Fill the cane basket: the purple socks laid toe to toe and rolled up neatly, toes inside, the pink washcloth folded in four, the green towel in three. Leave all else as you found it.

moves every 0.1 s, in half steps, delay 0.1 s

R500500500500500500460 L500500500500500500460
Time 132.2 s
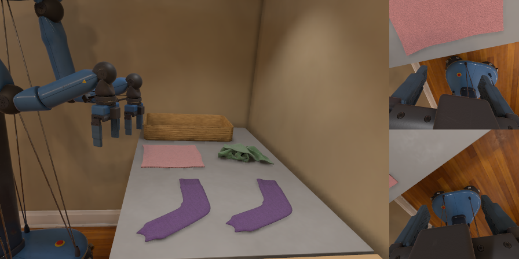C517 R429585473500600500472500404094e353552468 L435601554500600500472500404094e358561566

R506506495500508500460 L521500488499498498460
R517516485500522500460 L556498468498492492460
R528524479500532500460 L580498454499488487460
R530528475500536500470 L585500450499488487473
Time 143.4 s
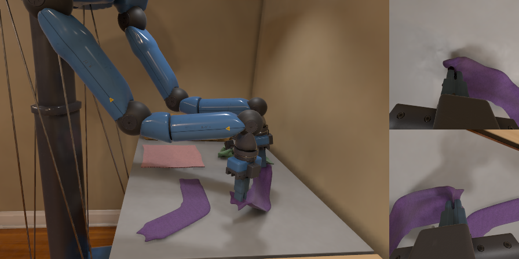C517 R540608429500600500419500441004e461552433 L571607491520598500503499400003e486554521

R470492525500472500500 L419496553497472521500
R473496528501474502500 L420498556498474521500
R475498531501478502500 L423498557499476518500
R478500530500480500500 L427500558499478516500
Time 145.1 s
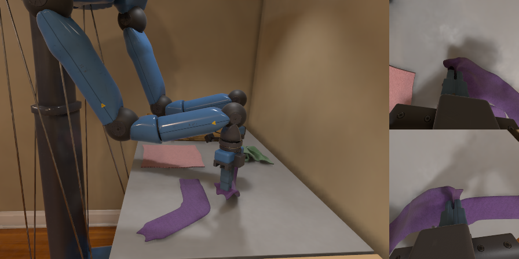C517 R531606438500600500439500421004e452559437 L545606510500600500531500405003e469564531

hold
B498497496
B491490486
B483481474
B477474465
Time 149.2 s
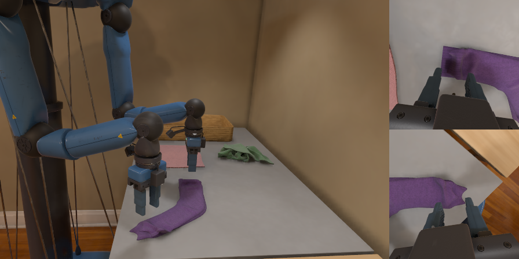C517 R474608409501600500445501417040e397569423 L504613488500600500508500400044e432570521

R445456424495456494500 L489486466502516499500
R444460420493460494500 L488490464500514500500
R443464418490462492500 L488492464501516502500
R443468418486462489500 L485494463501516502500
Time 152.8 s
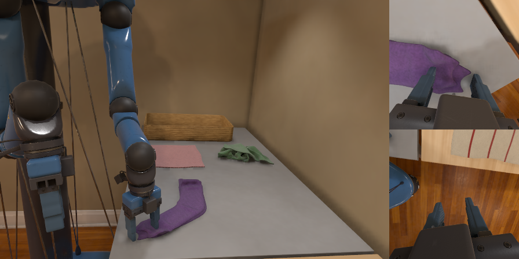C517 R439588361516597482541477412040e383570422 L472630413504600503427505432064e441560484

L511504515504500498461
L511504515506498495500
L510504513509500491490
L509504511509500491490
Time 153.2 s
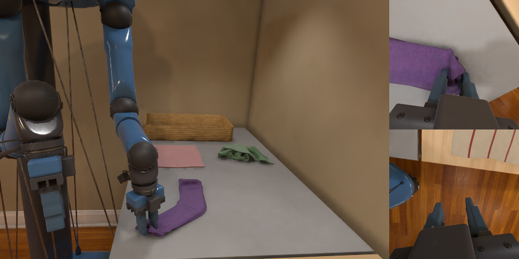C517 R440588361516597482541477412040e383570422 L475630415507600506428510431025e441560485

L512502512509500491490
L509504509506500495490
L505506506504500498490
L503504505502500499490
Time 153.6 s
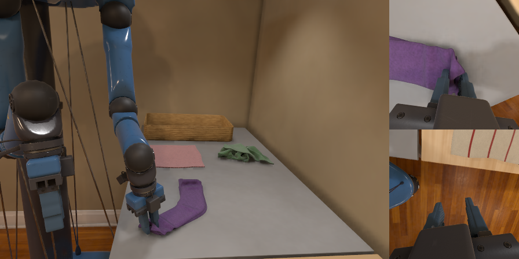C517 R439588361516597482541477412040e383570422 L476630416512599511428516432020e441560484

L501504502500500500491
L498504501500500500490
L500500500498500501490
L498484501485500516495
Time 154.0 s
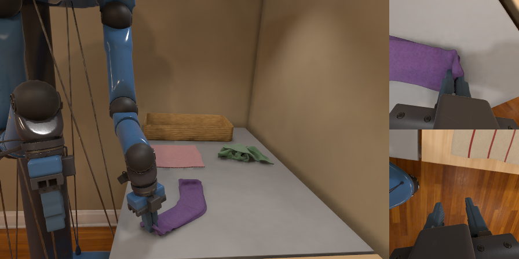C517 R440588361516597482541477412040e383570422 L477630417512599511428517432007e441560484

L500466500469500534500
L501464502462500542500
L501472502461500540500
L502480504461500540500
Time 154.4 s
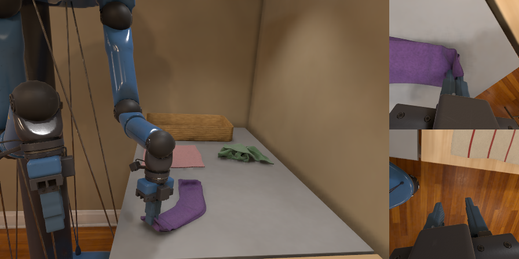C517 R440588361516597482541477412040e383570422 L477624417488599489428484432004e443563491

L503484503462500542500
L506488504462500542500
L507490506461500540500
L509498509461500540500
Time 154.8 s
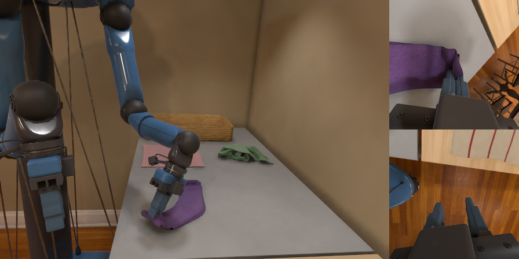C517 R440588361516597482541477412040e383570422 L477621418463586465437450441004e447564499

L511506510463500539500
L520516519468500535500
L527522525476500524518
L523514520488500512500
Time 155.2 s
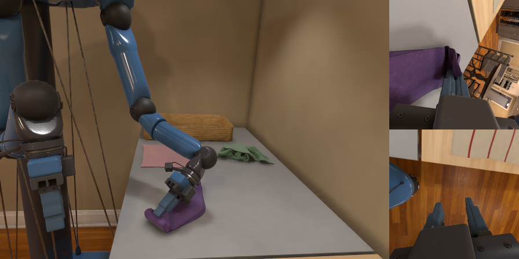C517 R440588361516597482541477412040e383570422 L481623422440557444458418461004e455562500

L512500512
L509492509500500500500
L513488514502500499533
L525476526514500487500
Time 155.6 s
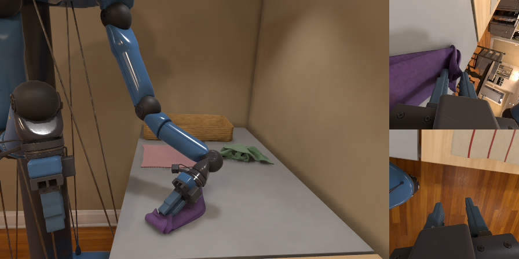C517 R440588361516597482541477412040e383570422 L484624424439553442461415464022e460560500

L533466533525500473500
L520464519534500464500
L500470500541500459500
L485478487542500457500
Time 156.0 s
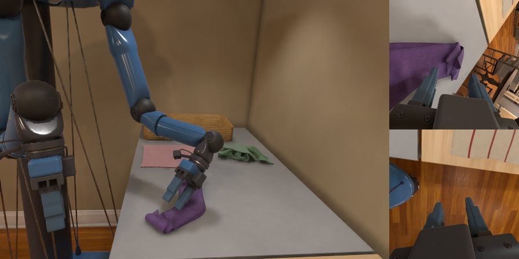C517 R440588361516597482541477412040e383570422 L490616429453576455445435448055e455563503

L480486481541500455500
L473496475542500457500
L468502469542500457500
L459510459542500457500
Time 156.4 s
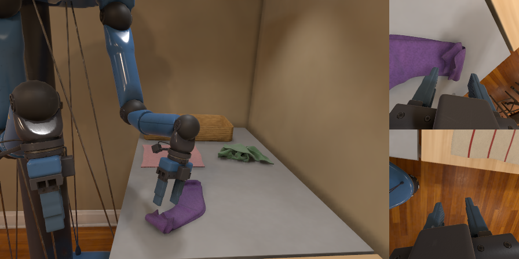C517 R439588361516597482541477412040e383570422 L485614426478595479431470434055e447564499

L453514456539500460500
L469508470523502474500
L489500490
hold
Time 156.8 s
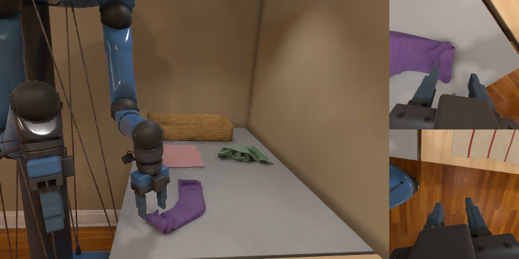C517 R439588360516597482541477412040e383570422 L477616417506600506428509432055e441561487

hold
hold
hold
L491530495502500499489
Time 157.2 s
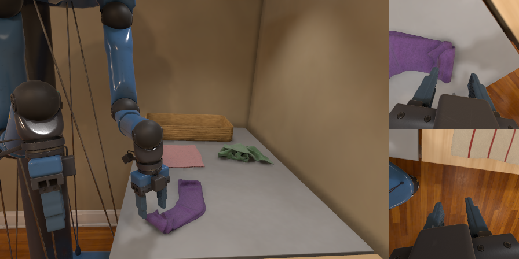C517 R440588361516597482541477412040e383570422 L477616418506600505427508432055e441561487

L487558495
L505546511
L528522527
L528516527500498500500
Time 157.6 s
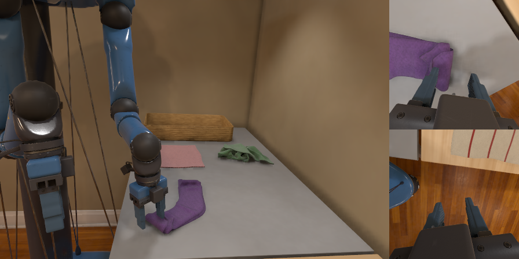C517 R439588361516597482541477412040e383570422 L477625418506600506427509432050e441561487

L516520517
L508520507
L501518502499500498492
L501512502501500497500
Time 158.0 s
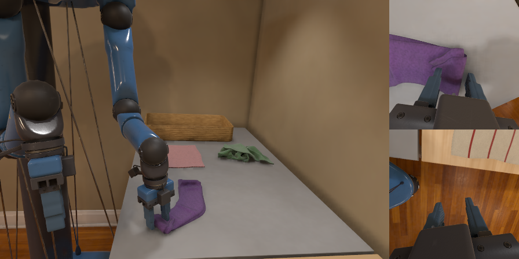C517 R440588361516597482541477412040e383570422 L481629422506600507428509431038e442562489

L504506505503500497490
L506506508504500498500
L505506506504502498494
L508506507506500495500
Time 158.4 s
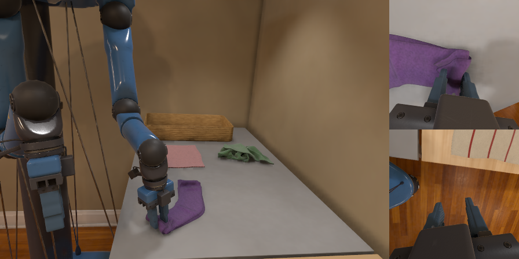C517 R439588361516597482541477412040e383570422 L482629423509599508428512431026e442562489

L506504508507500492490
L506504508509500491490
L505506506509500491494
L503506507506500495494
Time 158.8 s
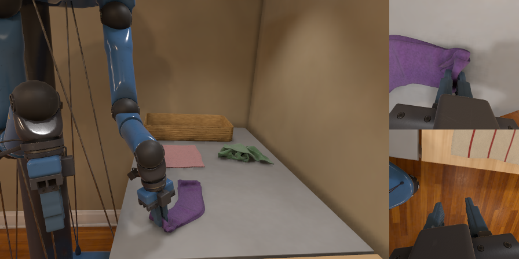C517 R439588361516597482541477412040e383570422 L483629424515598514429521432007e442561488

hold
hold
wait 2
L499502503497500503500
L501484502482500519500
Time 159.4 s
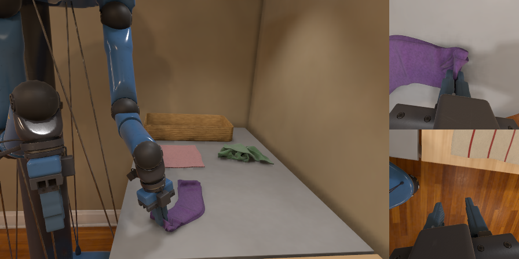C517 R439588361516597482541477412040e383570422 L483629424516597515429522433007e442561487

L502466504468500535500
L504460505460500543500
L504464505459500545500
L504474505457500546500
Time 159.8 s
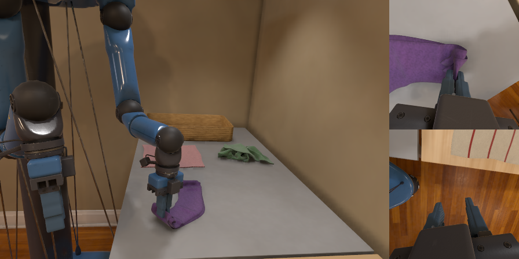C517 R440588361516597482541477412040e383570422 L484624425495600495428493431006e444564495

L505480506456500544500
L510484508458500543500
L511488510458500543500
L515502513458500543500
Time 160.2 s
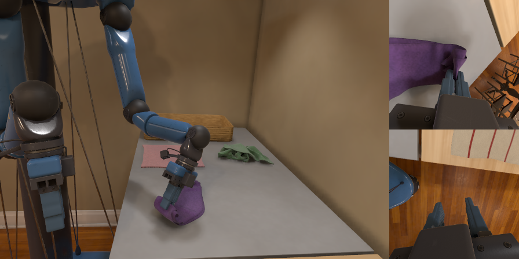C517 R440588361516597482541477412040e383570422 L486619427460583462440445443006e449564502

L519516518460500543500
L531526530469500534500
L539526537480500523519
L529514529490500511500
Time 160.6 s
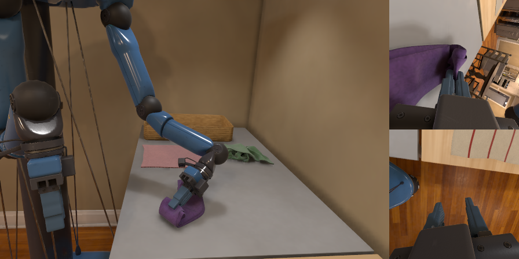C517 R440588361516597482541477412040e383570422 L491622432440556443459417461006e460561502

L514502516
L508494512
L513486514503500497533
L524476524513500485500
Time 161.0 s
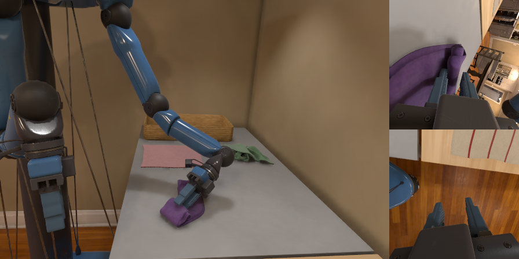C517 R440588361516597482541477412040e383570422 L495623435438553442462415464025e467557503

L531468530527500472500
L519466518536500464500
L498468501540500457500
L485476487543500454500
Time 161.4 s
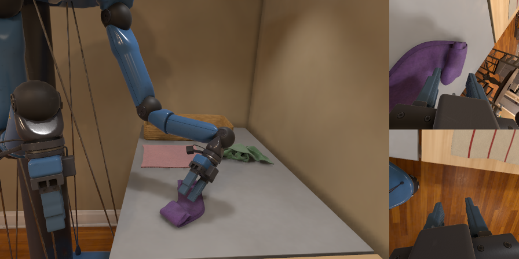C517 R440588361516597482541477412040e383570422 L500616440453576455445435448047e460561505

L480486481544500456500
L477496480544500456500
L477504478544500456500
L472508473543500454500
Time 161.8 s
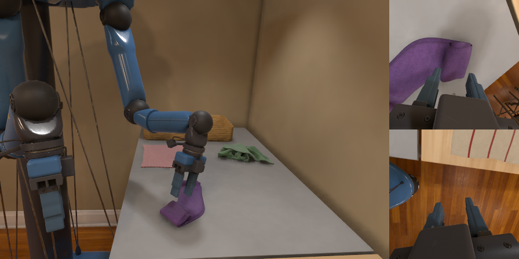C517 R439588361516597482541477412040e383570422 L496613436484598485430478433047e449564502

L471508470541500455500
L477506478528500470500
hold
hold
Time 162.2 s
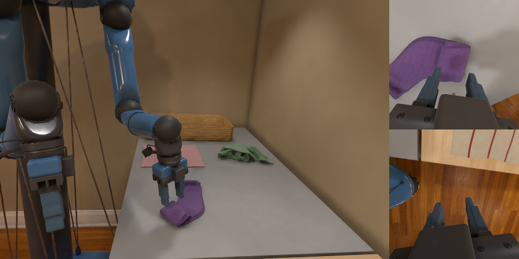C517 R439588361516597482541477412040e383570422 L490615431510599510429514431047e443563494

hold
hold
hold
L499530494502502499500
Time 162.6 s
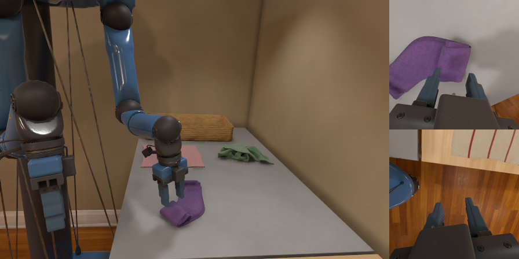C517 R440588361516597482541477412040e383570422 L491615431510599509429514431047e443563494

L500560487
L500562491
L501548497
L500532500
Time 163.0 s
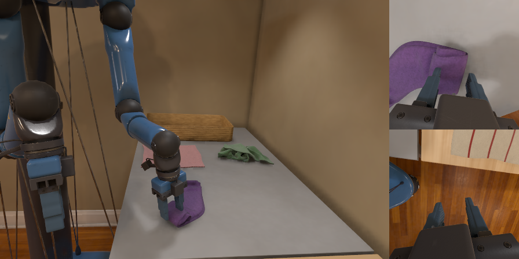C517 R440588361516597482541477412040e383570422 L491626429510599510428515432047e444563492

L501516502500500500491
L502508504501500497500
L505504506505500496482
L506504508506500495500
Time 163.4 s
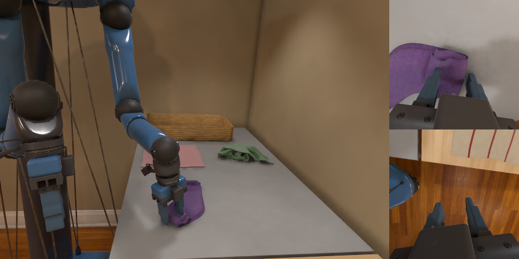C517 R439588361516597482541477412040e383570422 L491629429511599511428516432047e444562492

L506504508506500495483
L506506508506500495500
L506506508509502491490
L507504510510500489490
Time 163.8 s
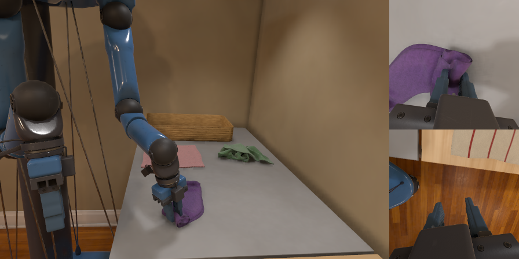C517 R439588361516597482541477412040e383570422 L493629431517597516429524433016e444562491

L506506508509500491493
L505506506505500496493
L502506504502500499500
hold
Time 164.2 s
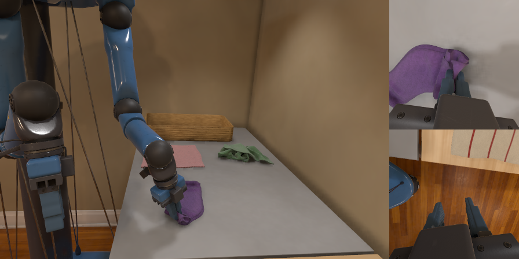C517 R439588361516597482541477412040e383570422 L494629432523595521431531435007e443562490

hold
hold
L502504504497500503500
L502488504484500518500
L502472504469498534500
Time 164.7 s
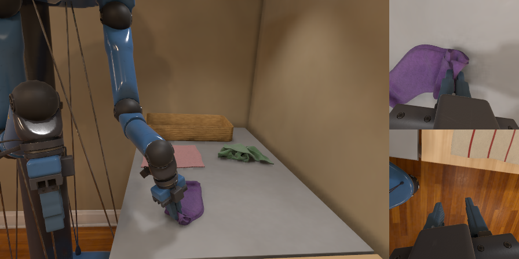C517 R439588361516597482541477412040e383570422 L494628432520596519430528434007e443562490

L502466504462496542500
L503468505460496543500
L504472505458494539500
L503478503461492535500
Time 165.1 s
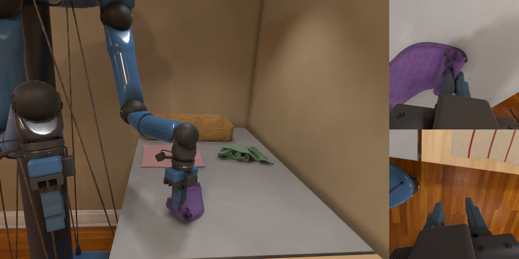C517 R440588361516597482541477412040e383570422 L494621433490599491430487430007e447564498

L503486501475494522500
hold
hold
hold
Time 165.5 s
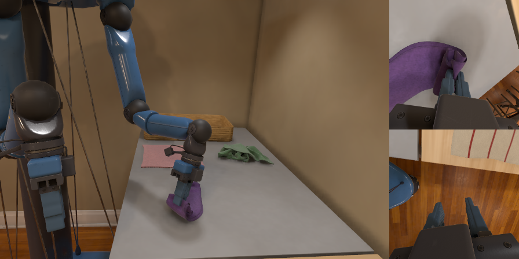C517 R440588361516597482541477412040e383570422 L495619433478594476435467431007e449564502

hold
L503494505482494517500
L507488510464488532500
L510488513459484534500
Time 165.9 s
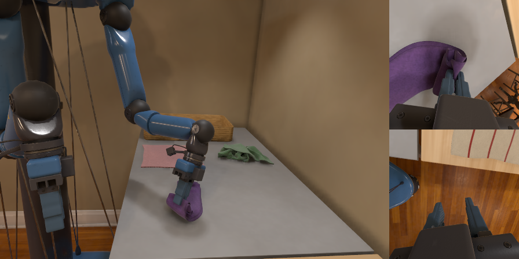C517 R439588361516597482541477412040e383570422 L495618434471590467441456433007e450565503

L511492515459482534500
L514506516457476531500
L517522518459472526500
L527528530469468519500
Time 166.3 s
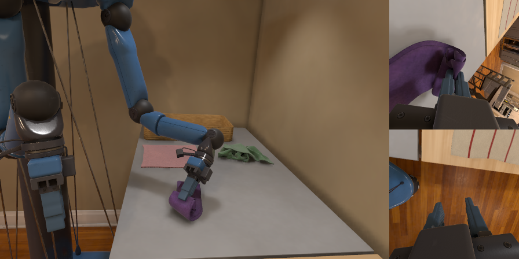C517 R440588361516597482541477412040e383570422 L498619437460565436465424445007e452565510

L534524540479468512521
L523512531489480505500
L512502516
L506494513
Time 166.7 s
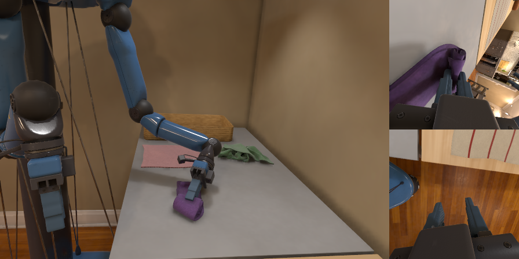C517 R440588361516597482541477412040e383570422 L504622444468553421480415451020e450566515

L506488517504500498500
L512478532515500495500
L517468543528500489524
L511466528541500483500
